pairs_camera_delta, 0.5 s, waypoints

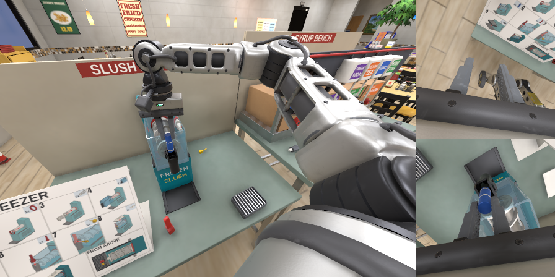R -123 -10 425, 0 82 58, -99 10 -13, 19. L -472 246 21, -13 56 82, 77 -46 44, 38. Base. Head -39 37. Camera 576, 0 -80 -60

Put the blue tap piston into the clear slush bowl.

R: position x=+0 y=+29 z=+22 rotation rx=+0.3 ry=+0.1 rz=+0.1 grip=-19 | L: position x=+0 y=+0 z=+0 | base forward=+0 left=+0 turn_left=+0.0
